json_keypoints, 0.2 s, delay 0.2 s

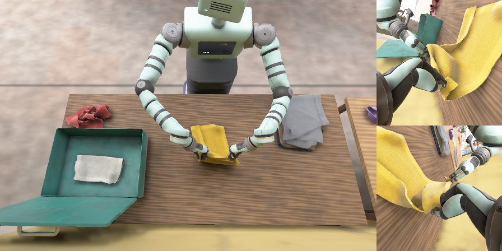R 671 -79 142, 42 0 -91, -1 100 0, 0, tips 13 29 105, 18 42 105, 3 42 105. L 670 83 142, 42 0 -91, -3 100 -2, 0, tips 10 -34 104, 17 -34 102, 4 -43 105. Base. Camera 854 -129 1135, -33 -1 -94, -1 100 -1
{"right": {"points": [620.5, -79.4, 250.6, 670.9, -89.1, 141.7, 670.8, -69.1, 141.7], "thumb": [12.8, 29.3, 104.5], "index": [17.8, 41.5, 105.2], "middle": [3.5, 42.2, 105.0]}, "left": {"points": [619.8, 83.9, 250.6, 669.8, 93.4, 141.5, 670.3, 73.4, 141.8], "thumb": [10.3, -34.1, 104.0], "index": [17.0, -34.1, 102.2], "middle": [4.2, -43.0, 104.6]}, "base": [0.0, 0.0, 0.000]}

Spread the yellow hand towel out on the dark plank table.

{"right": {"points": [622.2, -79.5, 247.8, 673.1, -89.2, 139.1, 672.9, -69.2, 139.1], "thumb": [17.3, 64.4, 85.2], "index": [14.8, 17.8, 91.0], "middle": [4.1, 30.3, 98.5]}, "left": {"points": [621.6, 83.8, 248.1, 672.0, 93.5, 139.2, 672.6, 73.5, 139.5], "thumb": [17.3, -66.6, 84.8], "index": [15.0, -19.0, 92.5], "middle": [4.2, -30.6, 98.3]}, "base": [0.0, 0.2, 0.000]}
